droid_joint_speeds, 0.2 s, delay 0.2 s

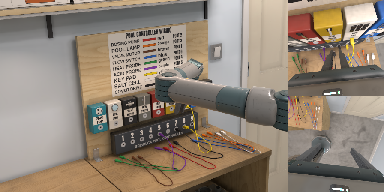R joints -9 135 42 93 -41 108 -147, 425 -378 559, 0 0 -100, 0 -100 0, 128. L joints 94 28 -93 88 70 -77 64, 778 138 175, 45 1 -89, 2 -100 0, 23. Torso joints 667. Base. Camera -643 1184 783, 82 -49 -29, -53 -85 -5

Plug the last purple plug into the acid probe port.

[-0.01, -0.01, -0.01, 0.03, -0.01, -0.02, 0.01, 0.00, -0.18, 0.39, -0.12, 0.24, -0.27, 0.28, 0.02, 0.82, 0.012, 0.000, 0.000, 0.00]
